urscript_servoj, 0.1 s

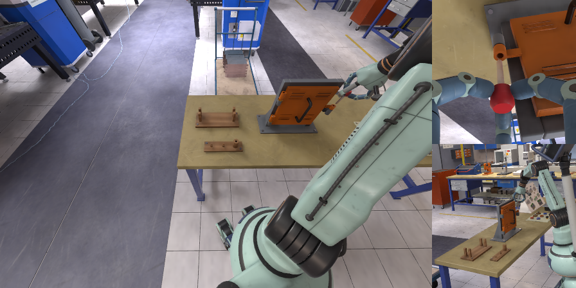R joints 70 27 81 27 61 -108, 274 -532 252, 32 -9 -94, 84 48 24, 20, tips 0 -20 132, 14 8 133, -16 8 132. Torso joints 262. Base. Camera 36 180 658, 50 -23 -84, -43 -90 0
servoj([1.2186, 0.4632, 1.4061, 0.4757, 1.0570, -1.8889])
rq_move(219)
set_thumb([0.000, -0.020, 0.132])
set_index([0.014, 0.008, 0.133])
set_middle([-0.016, 0.008, 0.132])
set_torso([0.262])
set_base([0.000, 0.000, 0.0000])

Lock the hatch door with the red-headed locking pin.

servoj([1.1964, 0.4720, 1.4091, 0.4309, 1.0435, -1.8543])
rq_move(247)
set_thumb([0.000, -0.015, 0.129])
set_index([0.009, 0.003, 0.128])
set_middle([-0.013, 0.006, 0.130])
